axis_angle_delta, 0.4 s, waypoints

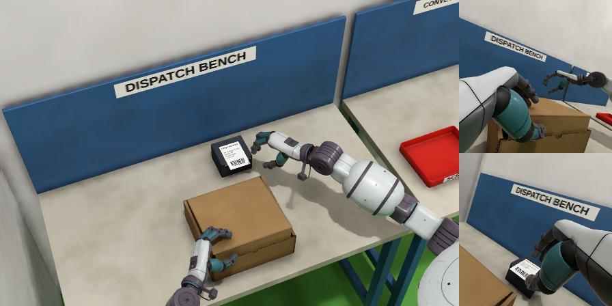R 930 -56 1030, 44 38 -82, 81 23 54, 40, tips 22 28 153, 30 88 155, 6 89 154. L 673 196 1013, 17 -87 -47, -89 7 -46, 50, tips 20 -24 153, 30 -93 155, 6 -95 155. Base. Camera -230 619 2610, 59 -28 -76, -45 -89 -2

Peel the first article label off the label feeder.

right position: 7.1 -1.2 -3.9; rotation: -0.54 -0.11 -0.83 18.0; gripper: 4.0; thumb: 0.0 0.0 0.0; index: 0.0 -0.1 -0.1; middle: 0.0 0.0 -0.1
left position: -0.7 0.1 -3.5; rotation: 0.13 0.99 -0.01 0.7; gripper: 4.9; thumb: 0.2 0.1 0.0; index: 0.0 0.0 0.0; middle: 0.0 0.4 -0.1
base: 0.0 0.0 0.0
